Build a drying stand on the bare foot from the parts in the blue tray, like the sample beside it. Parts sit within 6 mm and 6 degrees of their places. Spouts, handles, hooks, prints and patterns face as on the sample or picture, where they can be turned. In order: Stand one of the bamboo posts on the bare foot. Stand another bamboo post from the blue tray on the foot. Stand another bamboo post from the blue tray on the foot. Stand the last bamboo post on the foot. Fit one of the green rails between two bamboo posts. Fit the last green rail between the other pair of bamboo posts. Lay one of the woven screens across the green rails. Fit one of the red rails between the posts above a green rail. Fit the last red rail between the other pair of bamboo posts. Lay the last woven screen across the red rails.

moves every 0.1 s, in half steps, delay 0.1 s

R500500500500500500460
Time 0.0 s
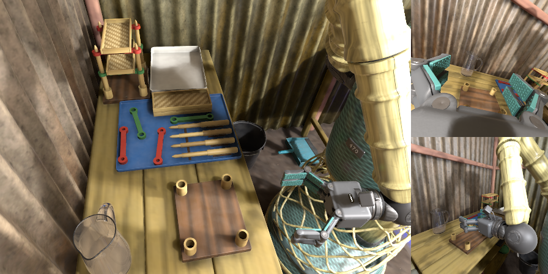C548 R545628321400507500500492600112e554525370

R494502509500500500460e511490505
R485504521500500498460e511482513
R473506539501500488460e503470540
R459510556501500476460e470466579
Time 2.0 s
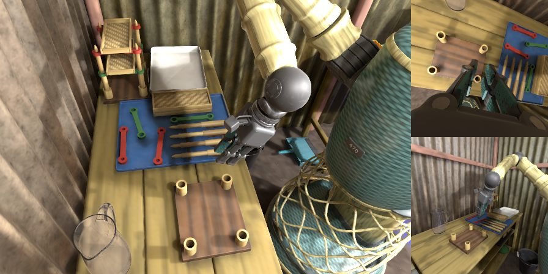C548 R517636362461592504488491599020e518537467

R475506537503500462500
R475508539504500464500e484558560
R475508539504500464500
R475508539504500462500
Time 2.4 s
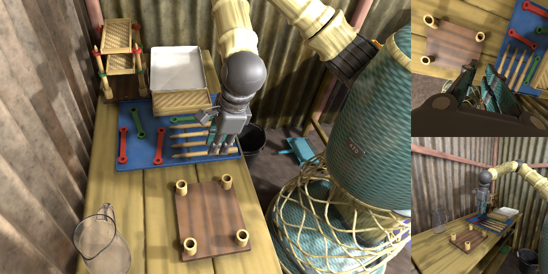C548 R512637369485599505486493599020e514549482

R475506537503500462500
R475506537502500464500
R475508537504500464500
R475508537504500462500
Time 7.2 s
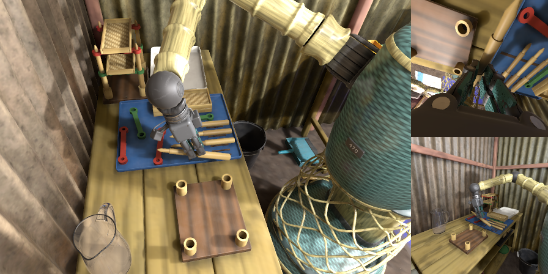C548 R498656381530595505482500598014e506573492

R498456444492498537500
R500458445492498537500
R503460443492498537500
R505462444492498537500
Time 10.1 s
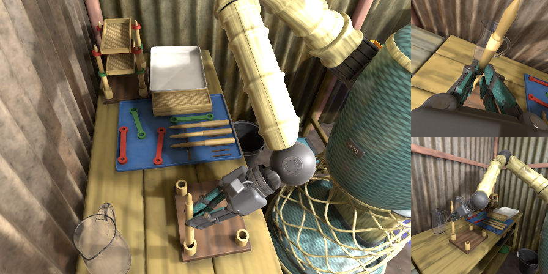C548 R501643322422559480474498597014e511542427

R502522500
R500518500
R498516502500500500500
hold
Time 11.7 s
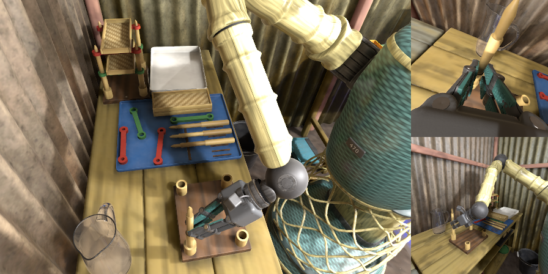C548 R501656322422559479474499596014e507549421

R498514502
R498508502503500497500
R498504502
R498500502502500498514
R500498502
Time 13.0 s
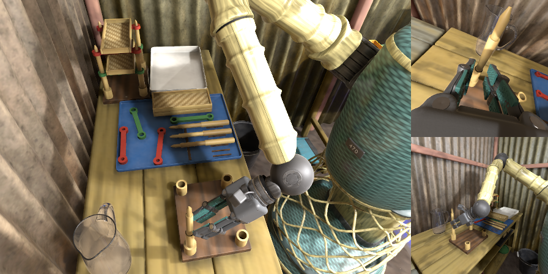C548 R505653323422559480473498596028e508547422

R533472563502502490500
R510490592504502482496
R492502601506502473500
R487508593507502467500
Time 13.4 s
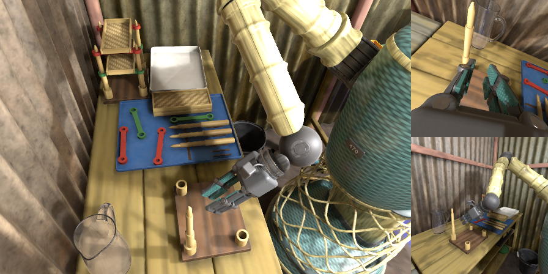C548 R510648338428567481474499597024e510542435

R487508583508504463500
R487510577508504463500
R487510575506502462500
R485510575506502462500
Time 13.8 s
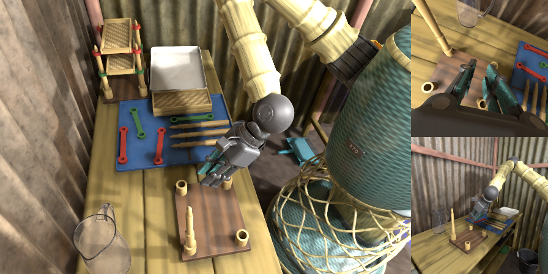C548 R508650356448584487476500597024e511546464

R485510575508502463500
R488510573511502461500
R488510573508504463500
R485510575508504463500
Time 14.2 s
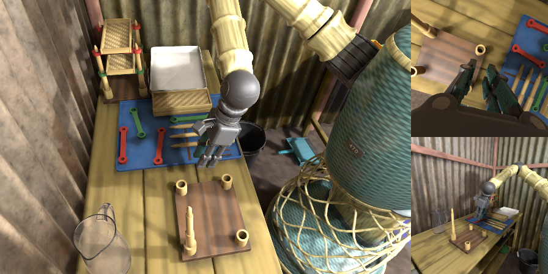C548 R505652372473596492477501597024e514553486

R485510575508502463500
R486510573508502463500
R488510573510502463500
R487510575510502463500e508544547
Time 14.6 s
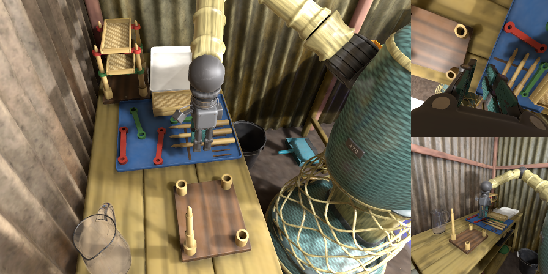C548 R502654386497600497479502598024e517563502

R486510573510502463500e507544543
R485510575510504463500
R485510575510504463500
R486510573508502463500
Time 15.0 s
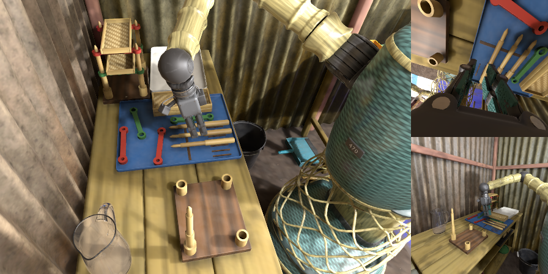C548 R499656404527596503482502598024e519572512

R487512577510502463500
R486516581510502465500
R486522589509500469500
R487528593508500473500
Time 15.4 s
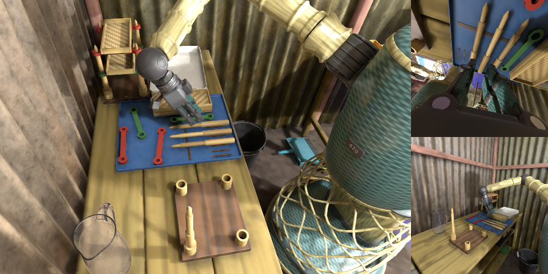C548 R496659419549587507484501599024e521579518

R493542576508500483500e512538529
R504550548
R507542522
R507528506502500500500
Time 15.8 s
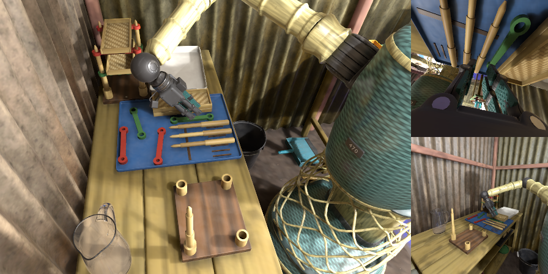C548 R495669435561579509485500599024e524587525

R504514499
R502506500
hold
hold
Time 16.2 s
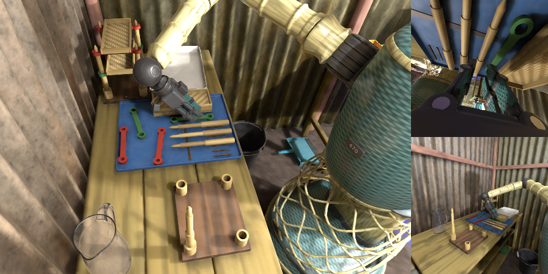C548 R496671436561579510485499599024e524588525

hold
hold
R500498498
hold
R500498498
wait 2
R502512498
R507528497
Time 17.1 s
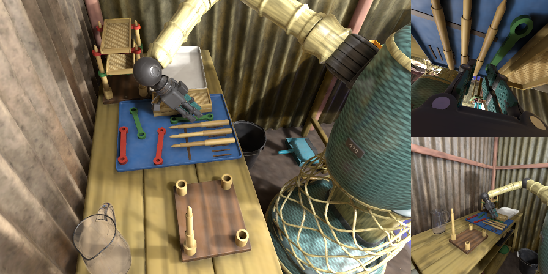C548 R496671435560579510485499599024e524588525

R511540498500498500500
R512542501
R510532500
R508522500
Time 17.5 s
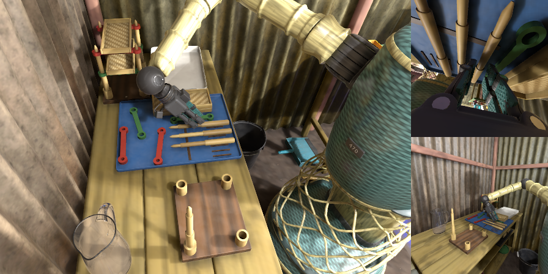C548 R497679435560579510484499599024e522590524

R504512499
hold
hold
R502500500500500500476
hold
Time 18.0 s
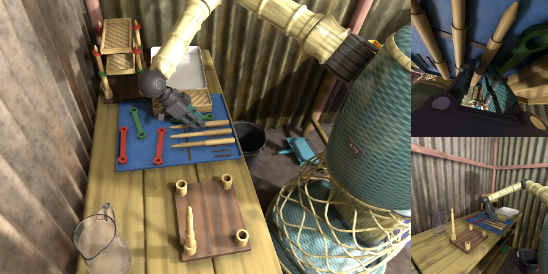C548 R498682435560579510484499599024e522591524

hold
R500498498
hold
hold
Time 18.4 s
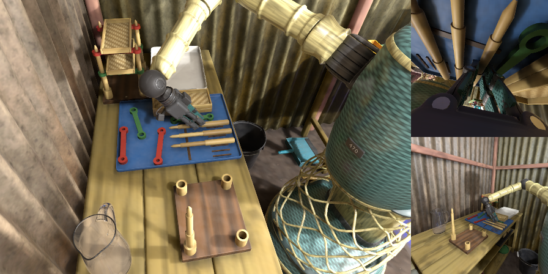C548 R498682435560579510484499599014e522591524

hold
R500484500
R498466498
R493446484499502504500
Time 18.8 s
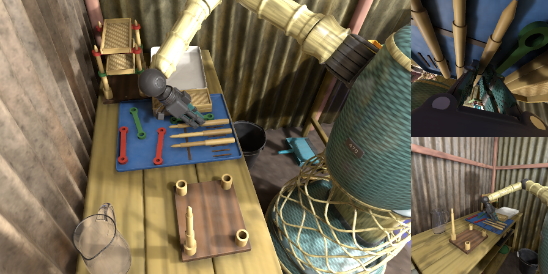C548 R498680435560579510484500599014e522591524

R485432468500502508500
R478428450502504519500
R474432441504508530500e495460478
R478440444505510534500e500462484
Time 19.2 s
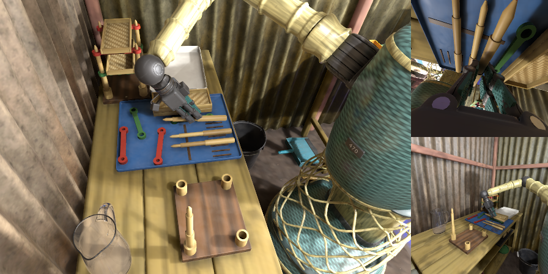C548 R495666427552585509487497599014e523584522

R484446451502510535500
R490450455502508537500
R494450456504508538500
R496454454504510538500
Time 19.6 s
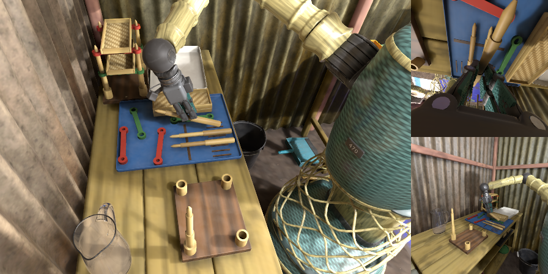C548 R491655417528596509495492600014e523576519

R496458454502510537500
R498460452502508535500
R501460451504508536500
R503462449504510538500e498452463
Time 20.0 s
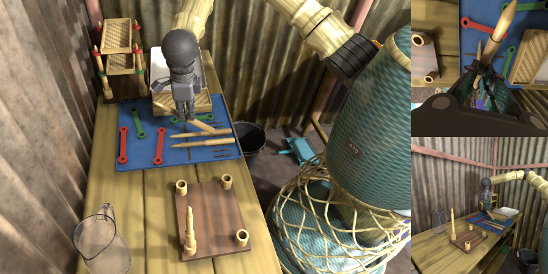C548 R490646407501599510504490599014e524566515

R507464452504510538500
R507468450502508537500
R508470448502508537500
R510474447504510536500
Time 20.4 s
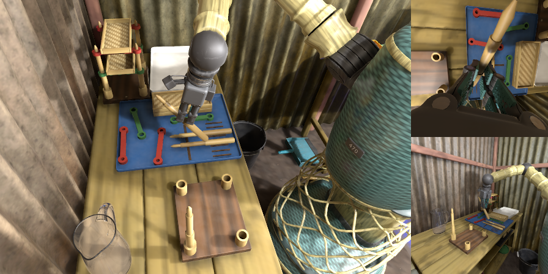C548 R492638396474596513514490599014e524554505

R510476447504510536500
R510480447502508537500
R512484447502508537500e494448408
R512486445504510536500e491452395
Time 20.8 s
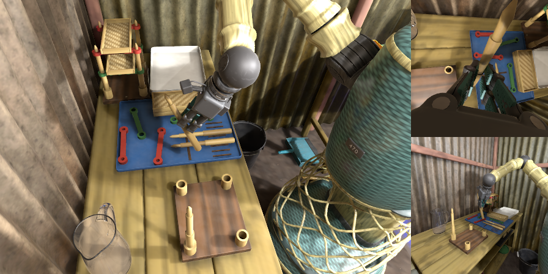C548 R494633385450585518523493597014e524541488

R512490439504510536500
R506496430504508538500
R499502424502508535500
R491518430503506523500
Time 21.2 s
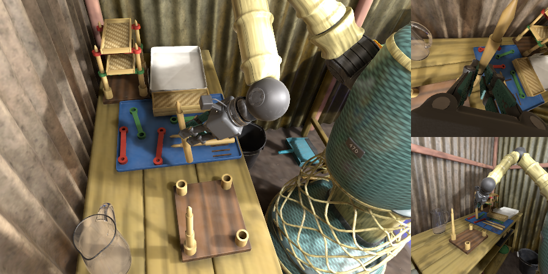C548 R495632374433570524531497595014e522531463

R488534446501502513500
R490536473
R495526493
R500514500
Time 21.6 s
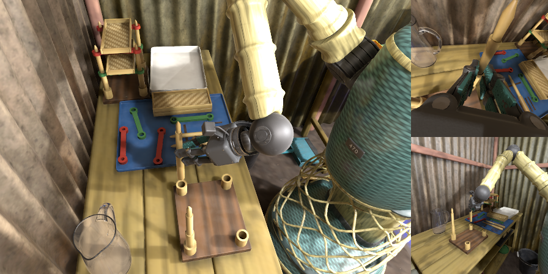C548 R493638362425561527534500594014e519531442

hold
hold
hold
hold
hold
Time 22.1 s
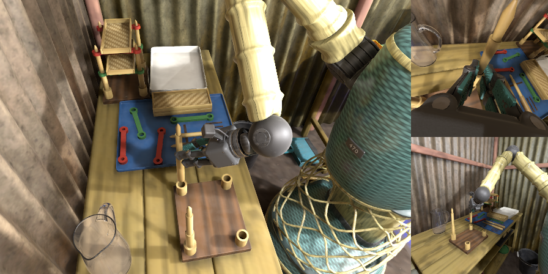C548 R493639362426561526533500594014e518532441

R502510500
R504520501
R502528500
R502530500
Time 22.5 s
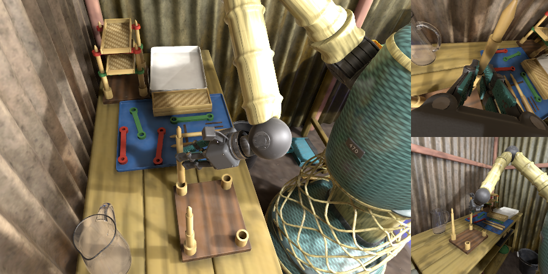C548 R493642362425561526533500594014e517533440

R502526500
R500522500
R500518500
R502516500
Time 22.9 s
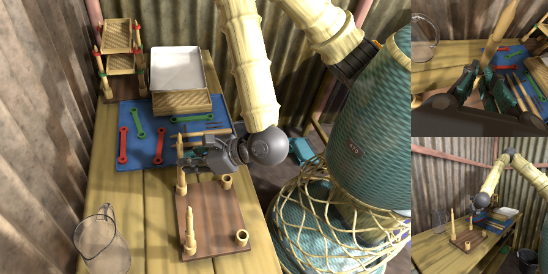C548 R493647362425561526533500594014e515535437

R502512500
R500506500
hold
hold
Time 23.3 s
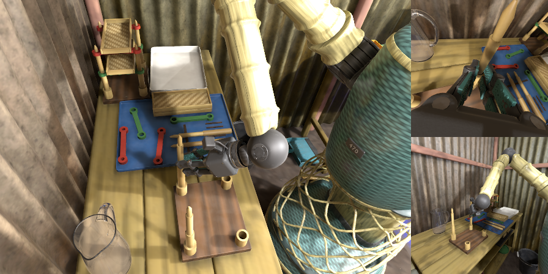C548 R493649362425561526533500594014e514536436

R500510500
R500522500
R500534500499500496500
R500538500
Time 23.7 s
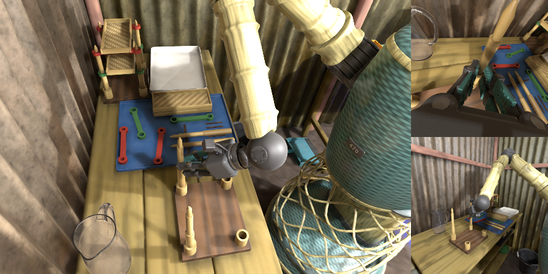C548 R493651362425561526533500594014e514537435

R500534500499500496500
R500524500
hold
R498522502
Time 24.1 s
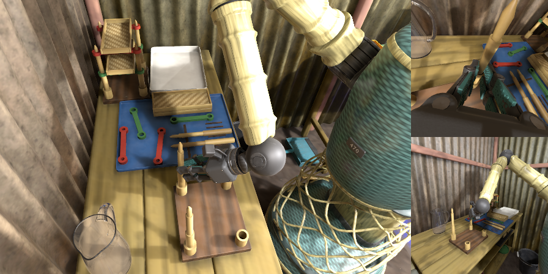C548 R493655362425560526533500594014e512540432

hold
hold
R498516502
R500510500499500496500
R500504500
